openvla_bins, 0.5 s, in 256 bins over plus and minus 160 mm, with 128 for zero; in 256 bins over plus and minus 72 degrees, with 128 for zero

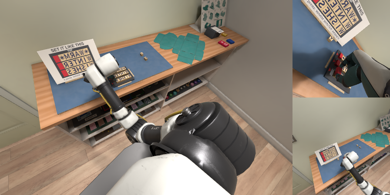R -188 -112 670, 15 43 89, -53 -73 44, 7, tips 15 33 124, 16 65 125, 7 45 62, -10 42 56, -22 42 51. Base. Head -47 52. Camera 567, 7 -55 -83

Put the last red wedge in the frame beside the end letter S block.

128 127 129 128 128 128 0 128 128 128 128 128 128 128 128 128 128 128 128 128 128 128 128 128 128 128 128
